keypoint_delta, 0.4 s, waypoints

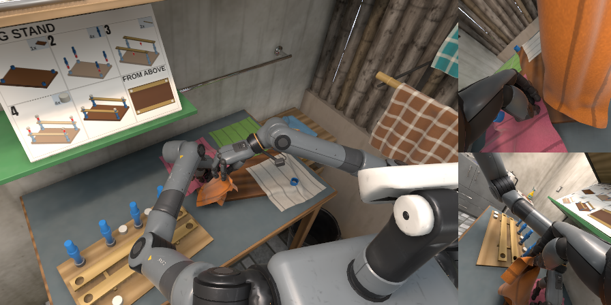R 23 721 604, -34 94 -9, -90 -35 -26, 0, tips 6 40 122, 23 39 120, 6 56 129, -12 44 120. L -31 896 734, -1 100 2, -83 1 -56, 5, tips 12 -35 123, 24 -55 123, 6 -57 124, -13 -53 121. Base. Camera 1730, 5 71 70, 100 -7 0

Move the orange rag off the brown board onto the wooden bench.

R500500501t514530487i500492496m500482490r501499500 L502505495498500489506501494t504500500i500496501m500499500r500500500 B500500500
